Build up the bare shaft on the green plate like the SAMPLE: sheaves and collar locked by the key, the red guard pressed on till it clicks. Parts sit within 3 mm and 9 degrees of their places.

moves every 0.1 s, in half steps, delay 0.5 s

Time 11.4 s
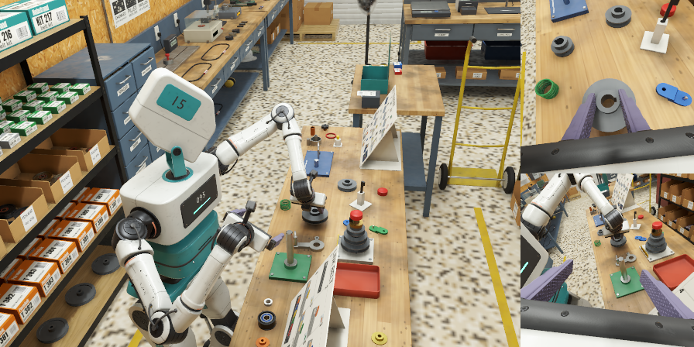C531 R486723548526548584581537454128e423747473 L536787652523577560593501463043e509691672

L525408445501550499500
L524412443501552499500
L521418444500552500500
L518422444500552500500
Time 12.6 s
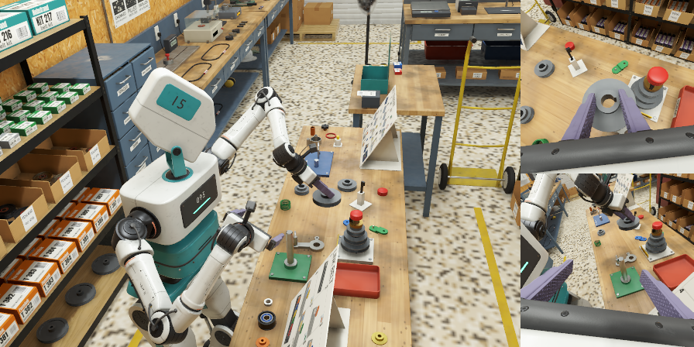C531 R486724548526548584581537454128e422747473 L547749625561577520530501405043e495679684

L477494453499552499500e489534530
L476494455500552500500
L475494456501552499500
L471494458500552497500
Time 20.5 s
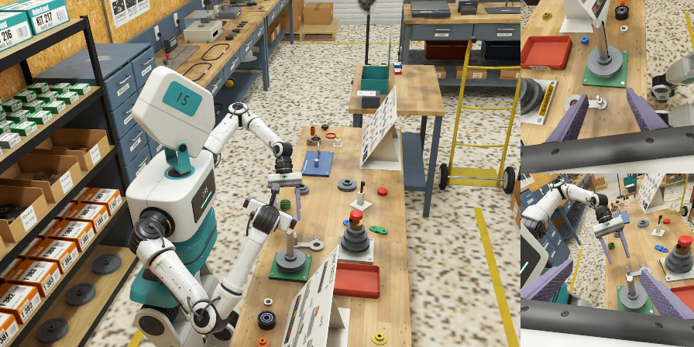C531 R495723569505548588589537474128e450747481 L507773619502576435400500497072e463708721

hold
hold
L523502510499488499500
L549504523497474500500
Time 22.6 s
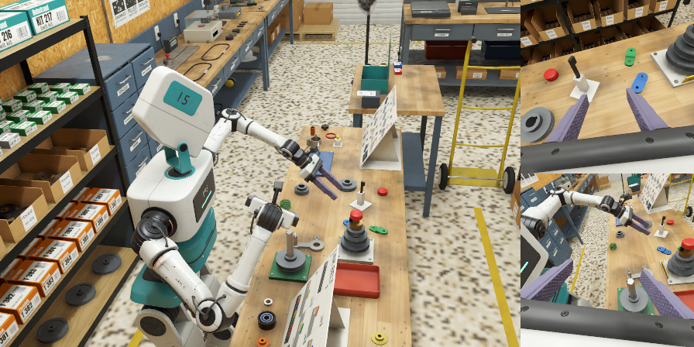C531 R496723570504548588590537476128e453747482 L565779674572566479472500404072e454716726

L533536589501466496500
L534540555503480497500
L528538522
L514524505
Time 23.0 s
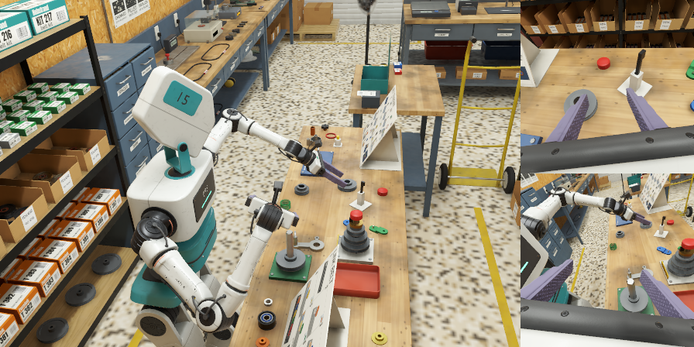C531 R496723570504548588590537476128e453747482 L572781698578562505507500400072e454716726

hold
hold
hold
L501512499499500501500
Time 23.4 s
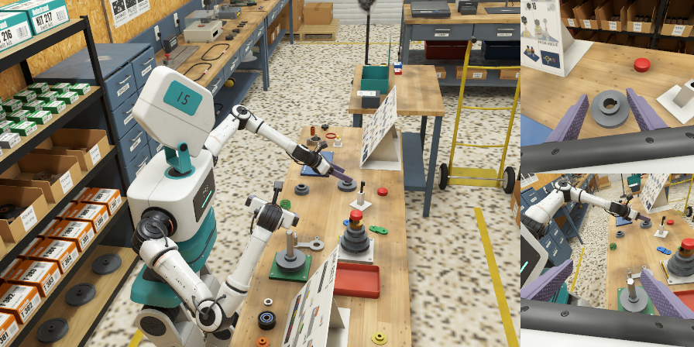C531 R496724570504548588590537476128e453747482 L579788714577560522527500404072e463712721

L500520497
L500518497
L501514499
hold
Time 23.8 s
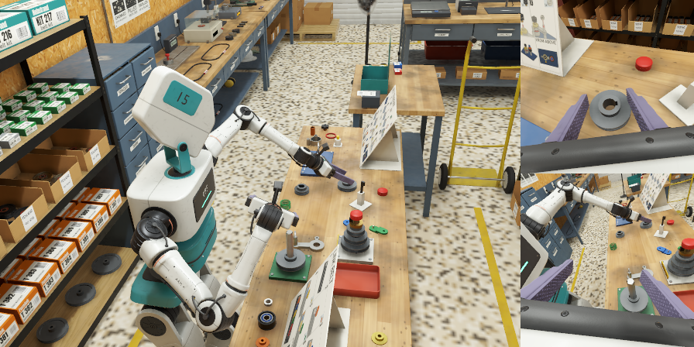C531 R496723570504548588590537476128e453747482 L580790714577560522527500404072e467711720

hold
hold
L500500500500500500461
hold
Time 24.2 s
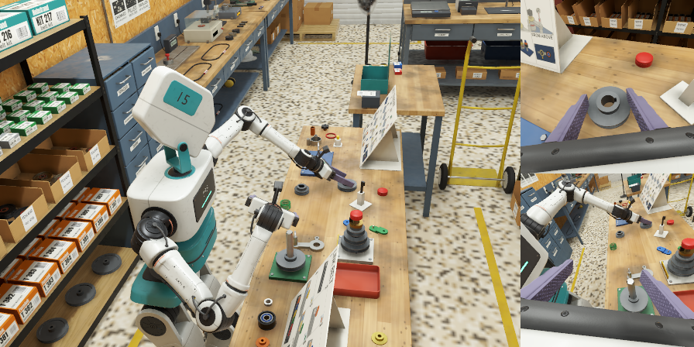C531 R496724570504548588590537476128e453747482 L580794714577560522527500404072e469712719

hold
hold
hold
L499500499
L499490499e497490500
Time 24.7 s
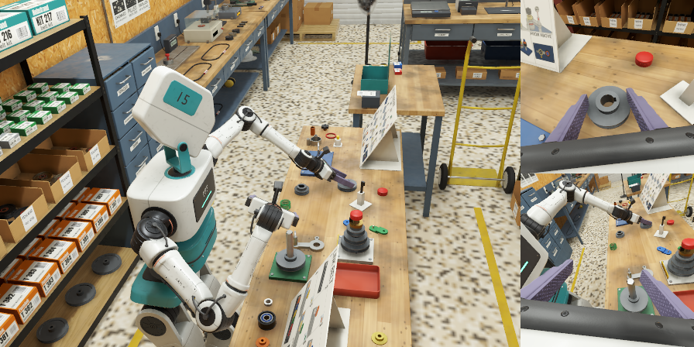C531 R496724570504548588590537476128e453747482 L580794714577560522527500404066e469712719

L499474499
L503460500
L501460499
L500468500
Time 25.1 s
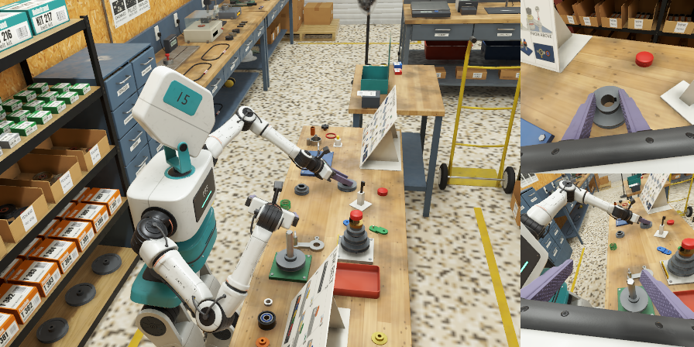C531 R496724570504548588590537476128e453747482 L580794714577560522527500404043e469712719

hold
hold
hold
hold
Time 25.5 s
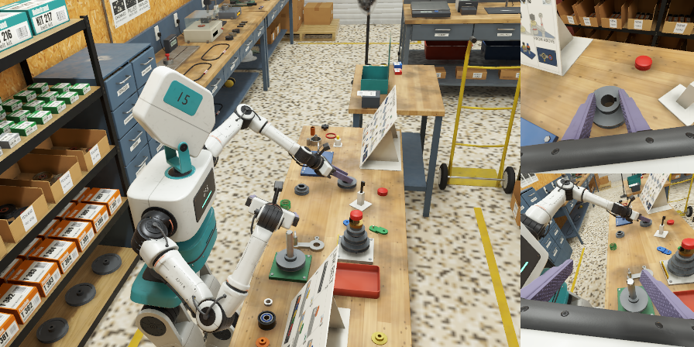C531 R496724570504548588590537476128e453747482 L580789714576561521527500404043e467709719

L499494499
L497494495501502499500
L486486471501512499500
L473478444500524500500
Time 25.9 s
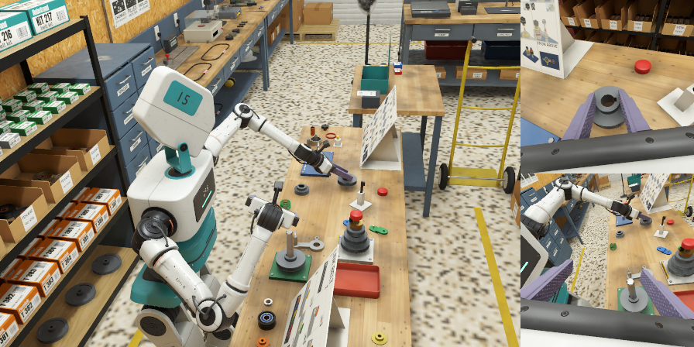C531 R496724570504548588590537476128e453747482 L580787714576561522527500404043e466709720

L461468414500536500500
L452466398501544499500
L451466390500546497500
L452466388499546499500
L448462387499548499500e462564504
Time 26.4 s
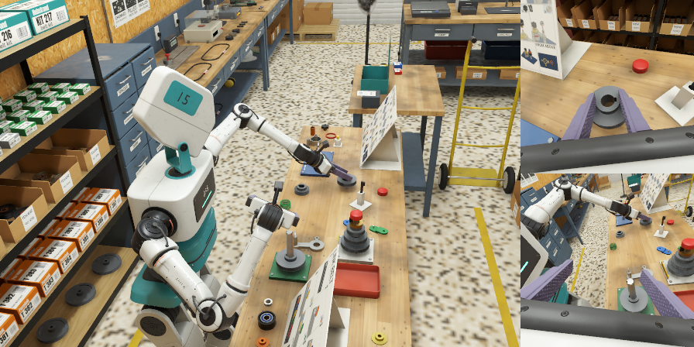C531 R496724570504548588590537476128e453747482 L579786711577561519524500403043e464709721

L442460384500552497500
L439460382500552497500
L439458382499552499500
L439460382499552499500
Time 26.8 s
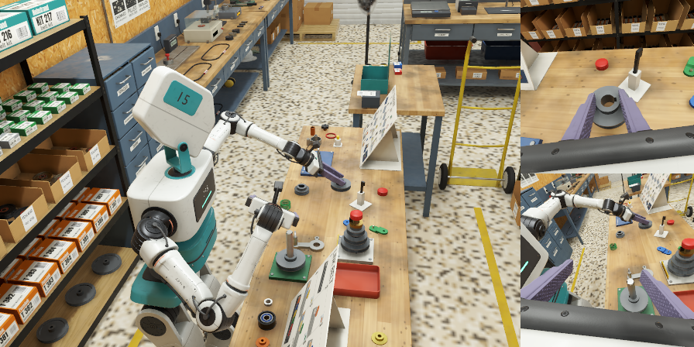C531 R496724571504548588590537476128e453747482 L568779688579561492490500401043e448728727

L436458382499552499500
L434460382499552499500
L434460385499550499500
L434460388500550500500
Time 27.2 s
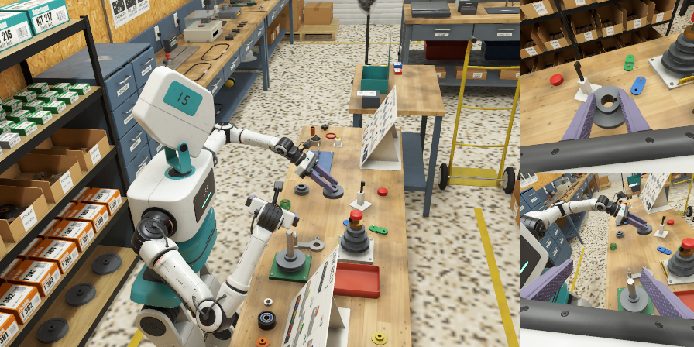C531 R496724570504548588590537476128e453748482 L555771663570561463453500412043e445731728

L434460388500552500500e556404473
L434462388499550499500e560420463
L433462389499550499500e564438455
L433458392499550499500e568450448
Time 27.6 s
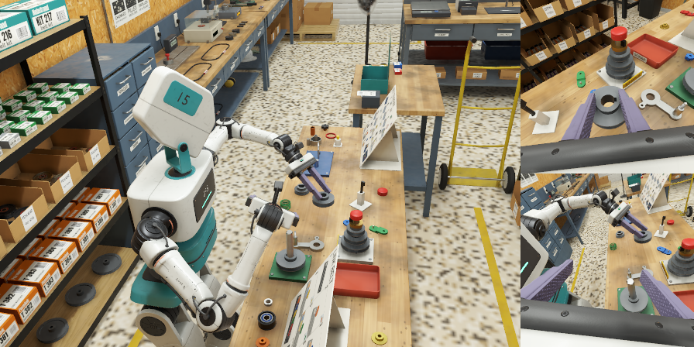C531 R496724570504548588590537476128e453748482 L542763637551561439423500436043e451720727

L433458392497550500500e572460441
L433464395497548500500e573468433
L436468400497546500500e571472426
L452488425497536500500e554478436
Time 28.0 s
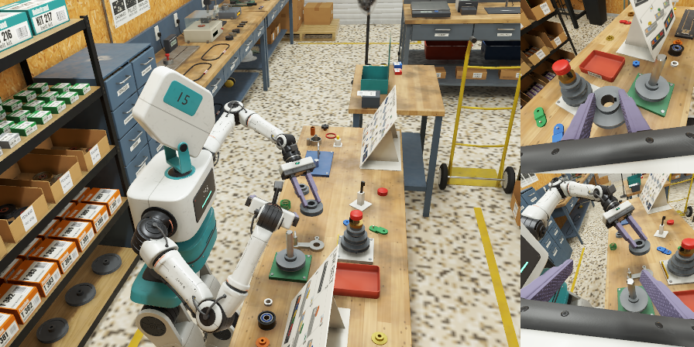C531 R496724570504548588590537476128e453748482 L527756613524561424405501470043e464702719

L472514456499520501500e534488456
L488518481499508501500e517496478
L497506495e506498490
hold
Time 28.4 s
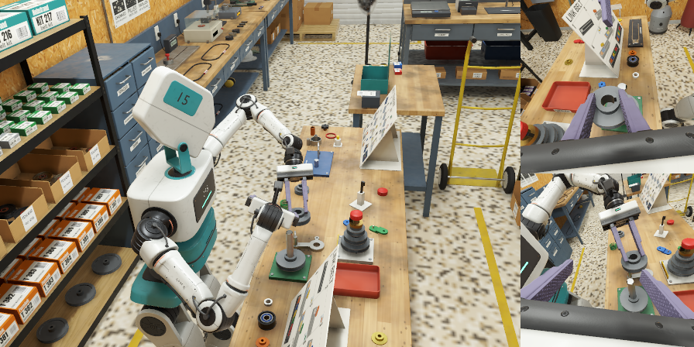C531 R496724570504548588590537476128e453747482 L513748590494561421400501508043e480693705

hold
hold
L499500501
L497502500499502501500
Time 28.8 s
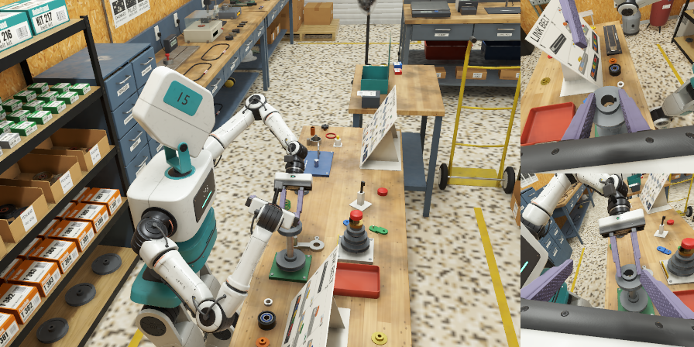C531 R496724570504548588590537476128e453747482 L507750581483561422402500522043e485691699

L497504500
L500504500
L500504500
L499506501
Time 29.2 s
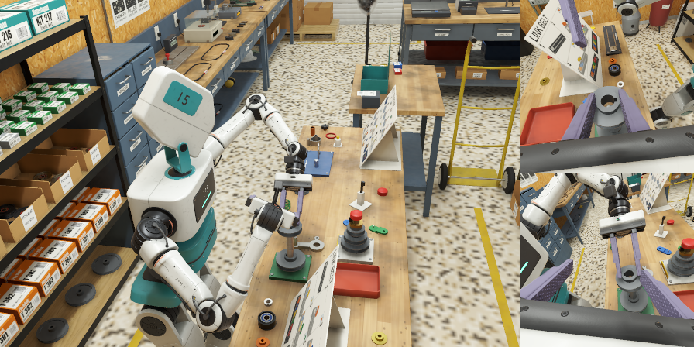C531 R496724570504548588590537476128e453747482 L507750581483561422402500522043e485691698

L499506501
L500504500
L500504500
L500504500
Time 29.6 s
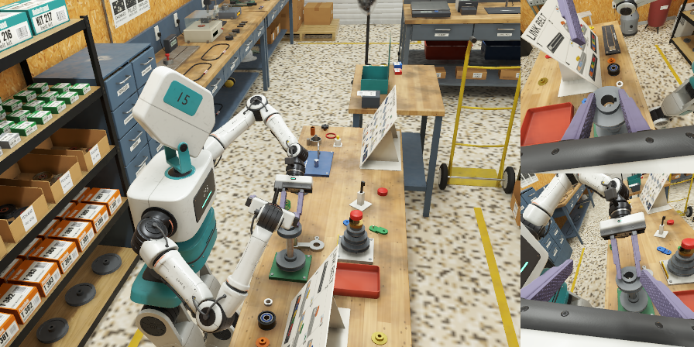C531 R496724570504548588590537476128e453747482 L507752581482560422403500523043e485692698

L499502501
hold
hold
L500518500e504502496
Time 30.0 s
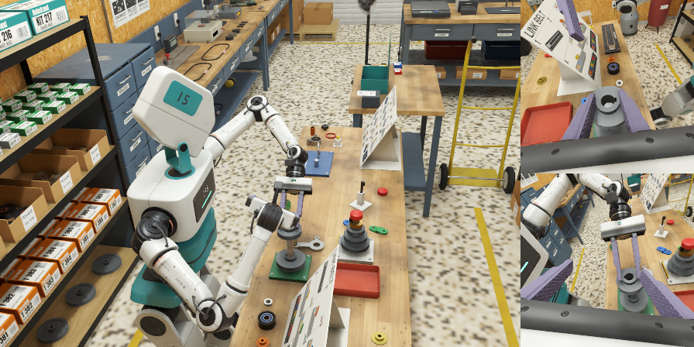C531 R496724570504548588590537476128e453747482 L507753581482560422403500523043e486693698

L500540500e508506494
L499552501e512516492
L499554501e514516491
L500554500e515514486
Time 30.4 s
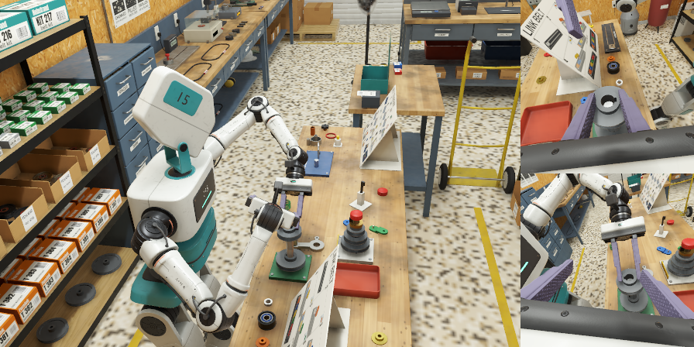C531 R496724570504548588590537476128e453747482 L507754581482560422403500523043e486693698

L500552500e515518489
L499548501
L499540501
L500526503
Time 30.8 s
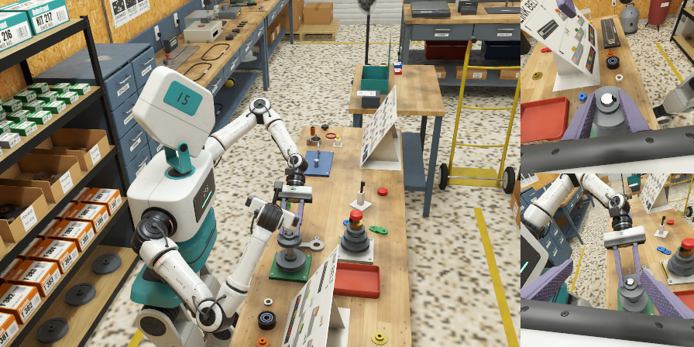C531 R496724570504548588590537476128e453747482 L507765581482560422403500523043e489696696

L501512501e504500493
L500504500
L500502500500500500517
hold
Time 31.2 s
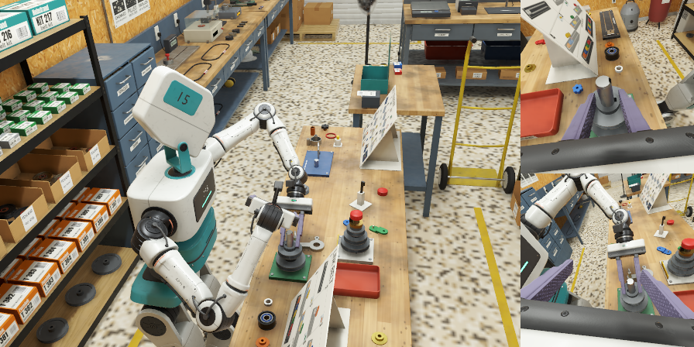C531 R496724570504548588590537476128e453747482 L507775581482560422403500523043e491699694

hold
hold
hold
hold
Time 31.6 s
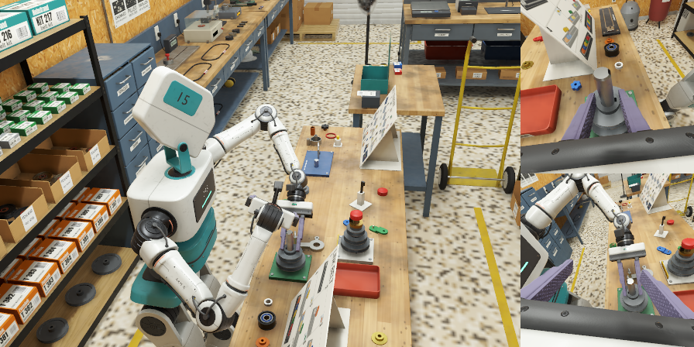C531 R496724570504548588590537476128e453747482 L507778581482560422403500523043e492701693

hold
hold
R527496484499512499480 L503484521
R559494467498526496460 L510466543e471476530
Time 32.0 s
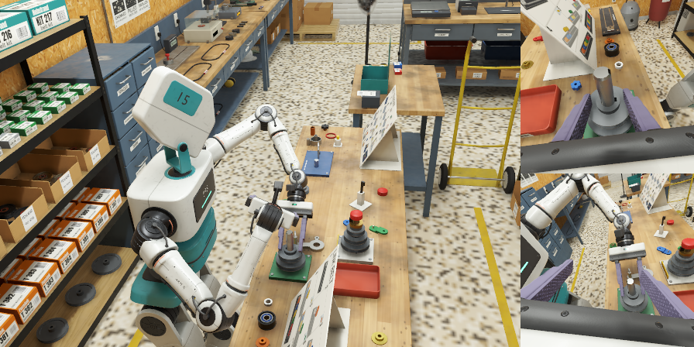C531 R496724570504548588590537476128e453748482 L507779581482560422403500523060e492701693

R584492454497536495460 L520446553496494502500e456472546
R602490443495544493460 L528430549490484502500e447486557
R611488435493550493467 L536418532483474501500e444494557
R611488433493550493500 L542412513477466501500e448502550
R611488430493550493500 L546410503475460501500e450512547
R612488428491552495500 L547410502474460499500
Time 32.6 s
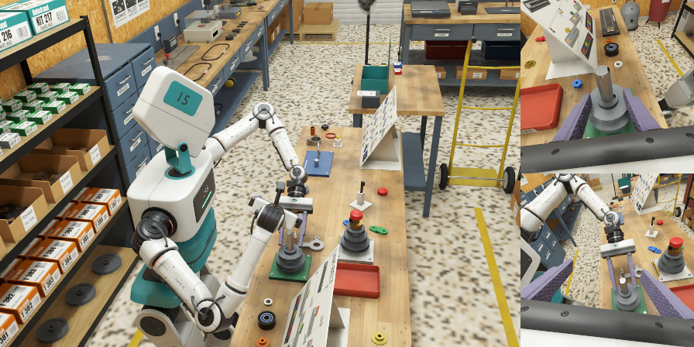C531 R504723566516549586586535464115e452745480 L509774587482560422402500522060e486697699

R611488430493552496500 L546408503474460496500
R609488428493552496500 L547408504474460496500
R604488429491550498500 L546410506474460493500
R594490436491546498500 L546410506475460492500
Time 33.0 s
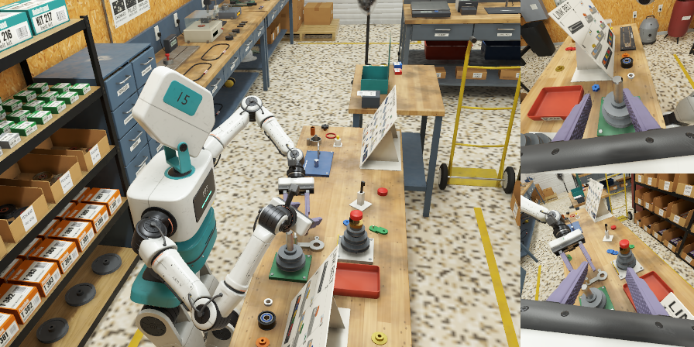C531 R525721554543551574572530438072e452741478 L516758593497550413400500504060e477697709

R574492450493536499500 L543414509477462490500
R550494464496526499500 L539422508481466488500
R526496480497514497500 L529440507485474490500
L520458504490482494500
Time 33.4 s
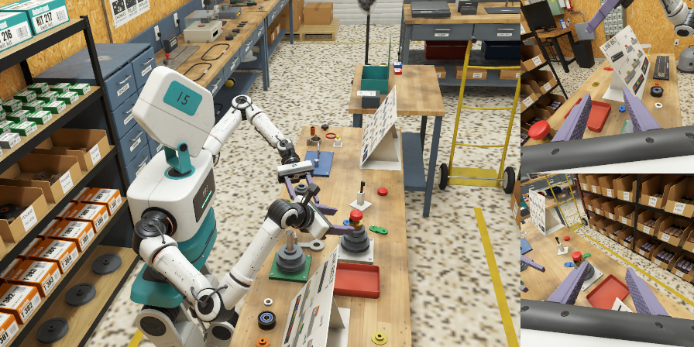C531 R552718536571554546540523411072e457732480 L527735594529530409405500469060e466698717

L510478504494490495500
hold
hold
hold
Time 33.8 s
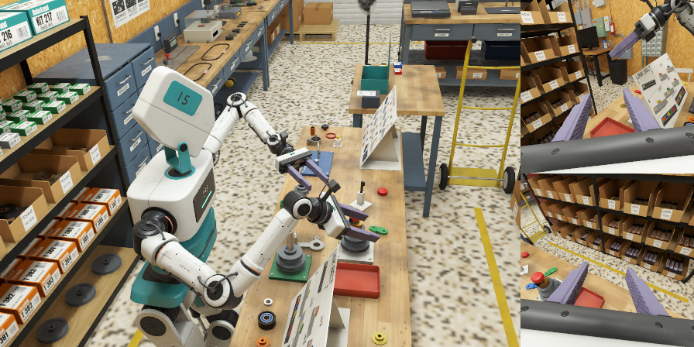C531 R566716527579555527519520404072e461728484 L536719596553515416415500447060e464695717

hold
hold
B500500501
B500500506
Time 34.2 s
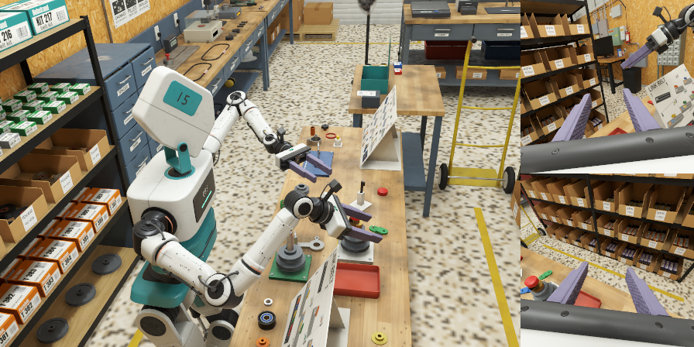C531 R567716526580554525518519403072e461728484 L538713596561508421421500439060e465694716

B500500513
B500500520
R500500503 B500500527
B500500533
R500500503 L501500501 B500500539
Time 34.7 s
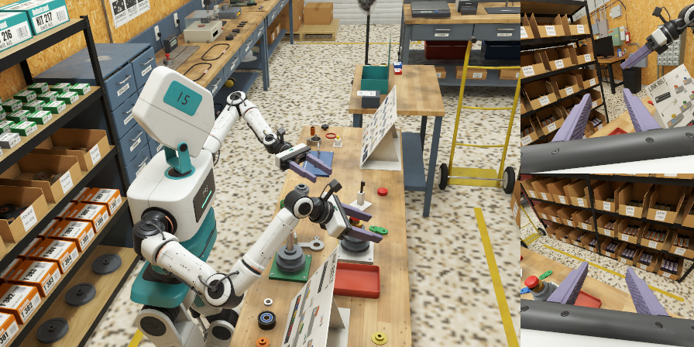C531 R567716526580554525518519403072e461728484 L538713597561508421421500439060e465694716

R501500501 B500500545
R501500501 B500500551
L499500501 B500500556
B500500561
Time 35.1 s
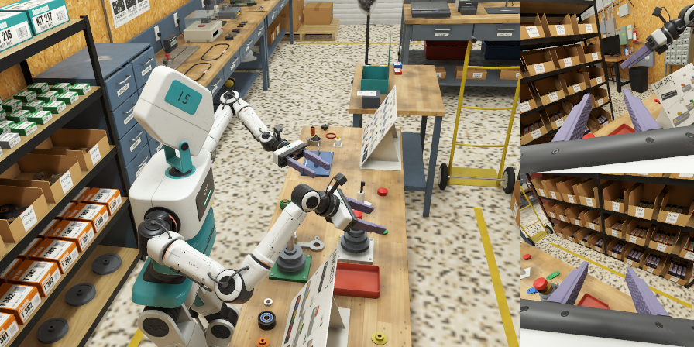C531 R572716540578554532526519405072e470728489 L538713608567508426426500433060e454694721

R499498501 B500500565
B500500569
R500500503 B500500573
L499500501499498501500 B500500577
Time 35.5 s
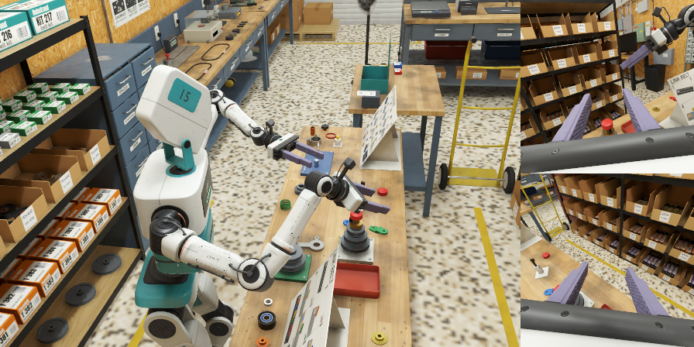C531 R579716567572554544540519410072e486728501 L534713629577508437437500422060e434694727

B500500579
L500500500 B500500580
B500500582
B500500583
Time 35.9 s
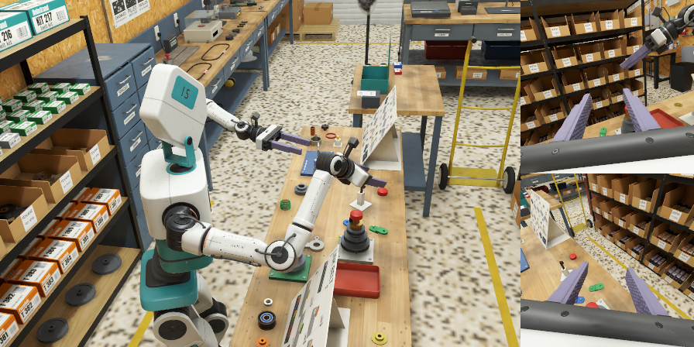C531 R581716599563554556556519419072e500728515 L526713652588508452452500412060e414694731

B500500583
B500500582
B500500582
B500500581
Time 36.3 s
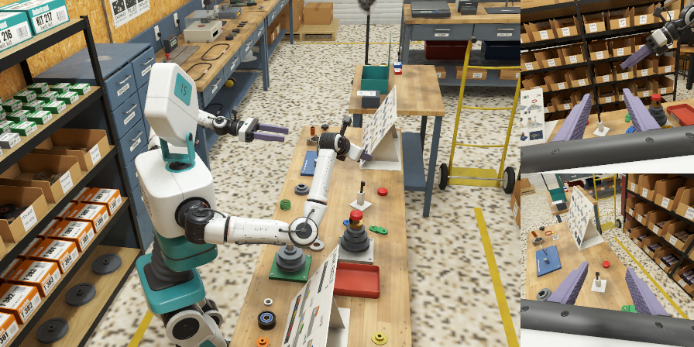C531 R574716648545555571576519438072e520728548 L506713684597509479479499402060e372694727

B500500578
B500500575
B500500573
B500500570
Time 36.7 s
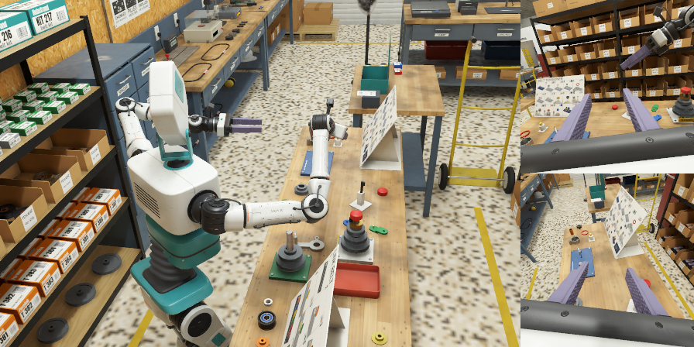C531 R558716685528555579588519456072e527728571 L484713704600509501501499400060e348694719

B500500565
R501500499 B500500561
B500500556
R501500499 B500500550
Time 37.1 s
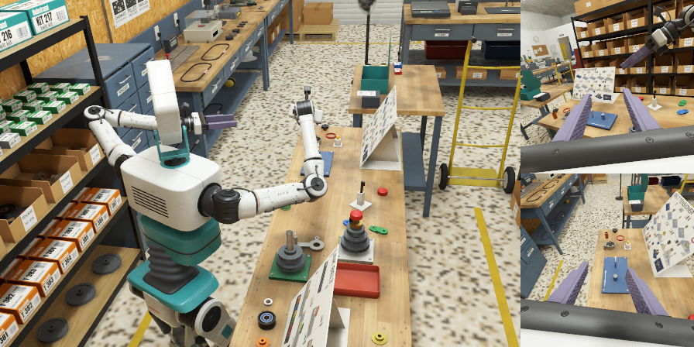C531 R529716722506555584596519481072e529728609 L453713722596509528528499404060e314694697

L503500500 B500500545
R501500499 B500500539
B500500533
B500500526
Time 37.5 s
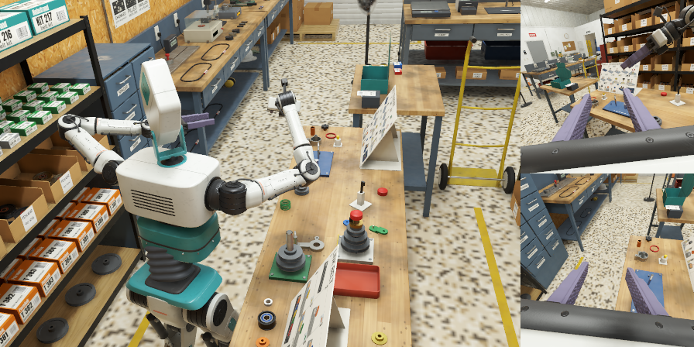C531 R506716742492555583598519497072e526728627 L431713728590509543544499410060e300694682

R501500499 B500500520
R503500500 B500500513
R503500500 L503500500501502501500 B500500506
B495500501
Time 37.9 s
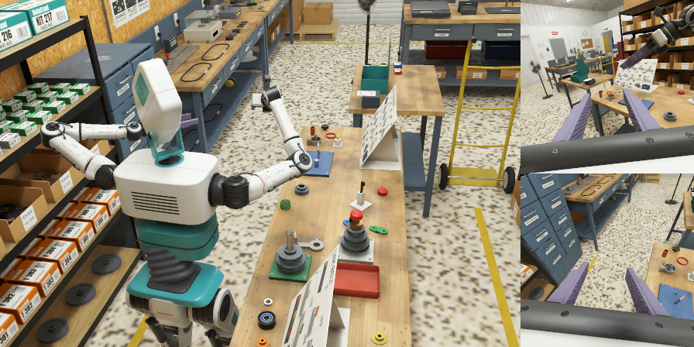C531 R486716754481554582598518510072e520728644 L413713730583509555555499417060e289694667

L500500500500500500500 B484500500
B470500500
R498494493 L498496493 B458500500
B448500500
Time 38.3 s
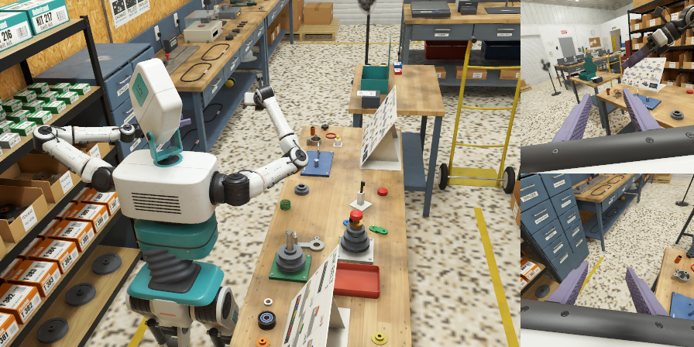C531 R477716758477554581597518516072e517728651 L406713731580509559559500420060e285694660

B442500500
B440500500
B442500500
B448500500
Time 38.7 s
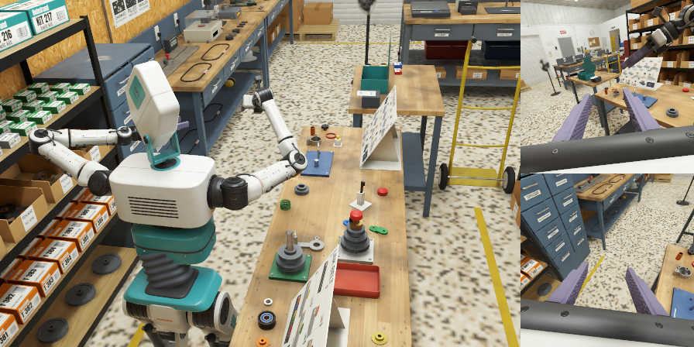C531 R475716747476554580597519516072e515728640 L403714720580509559559500419060e282694648

B457500500
B469500500
B482500500
hold
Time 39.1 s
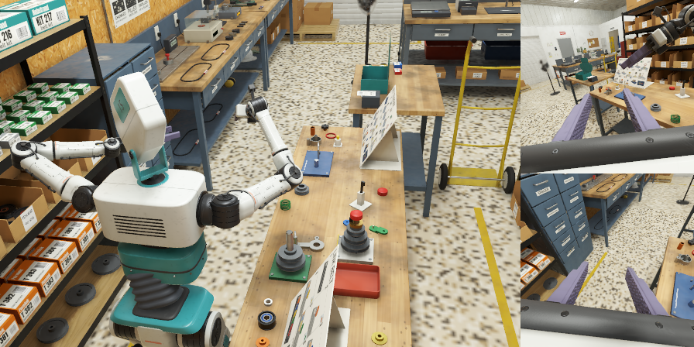C531 R469716724476554581597519516072e510728621 L398713697580509559559500419060e278694629

hold
hold
hold
hold
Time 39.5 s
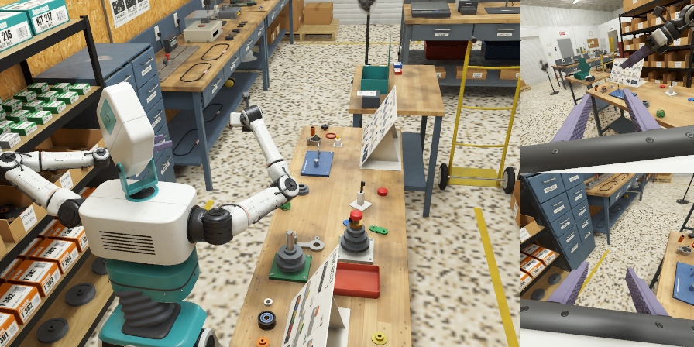C531 R465716706477554581597518516072e505728600 L394713679580508559559500419060e273694608

hold
hold
R523522510500510497500
R548546518498522496500
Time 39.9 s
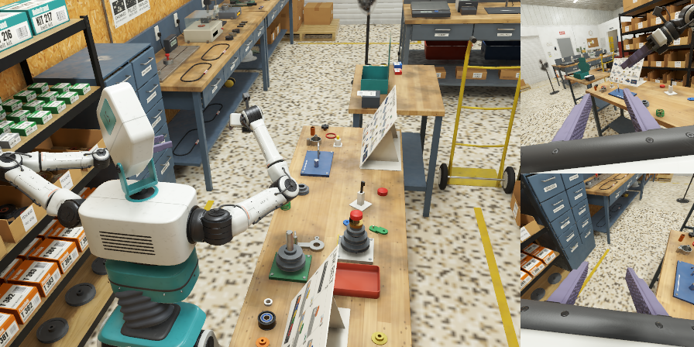C531 R465716707476554581597519516072e505728600 L394714680580509559559500419060e273694609

R571570526498532496500
R585584530498540493500
R592590526498544493500
R593592521498544493500
